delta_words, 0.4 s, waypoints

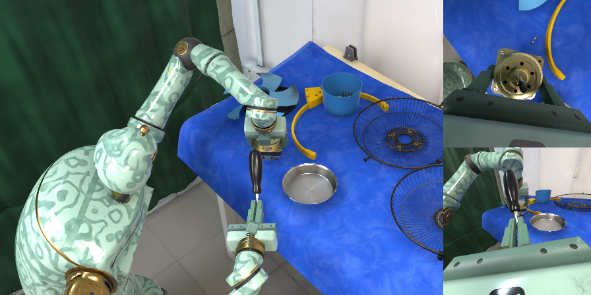R -43 1099 904, 14 4 99, 99 -10 -14, 5. L -3 1174 1199, 4 94 34, 99 1 -13, 84. Camera 1253, -8 70 71, 99 12 0

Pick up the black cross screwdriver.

R left 1 up 1 tipaway 0 close 5 L left 13 down 14 near 5 ccw 13 close 10
